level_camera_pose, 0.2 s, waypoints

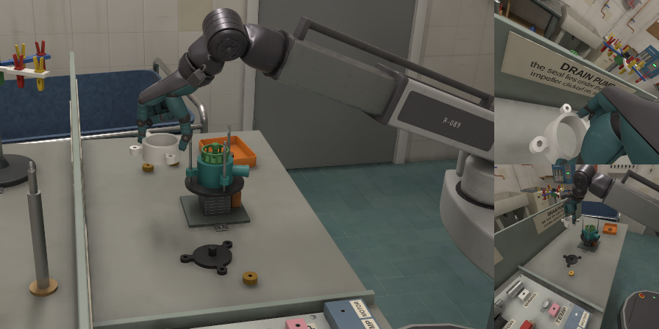R -137 488 1141, 0 100 -1, -95 0 31, 37, tips 15 6 122, 15 84 123, 7 32 71, -8 28 65, -17 31 57. Base. Camera 667, 2 42 91, 100 -4 0
R466622535500600499405500531037t500500500i500500500m500500500r500500500l500500500 B500500500

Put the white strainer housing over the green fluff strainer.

R471610539500600500405500531022t502526496i502480499m500500501l500500501
